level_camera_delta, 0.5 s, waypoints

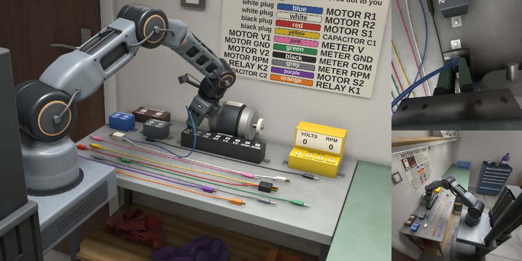R 15 609 1421, -39 90 20, 42 -2 91, 11. Base. Camera 1492, 1 41 91, 100 -3 0

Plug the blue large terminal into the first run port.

R503510499494501486489 B500500500
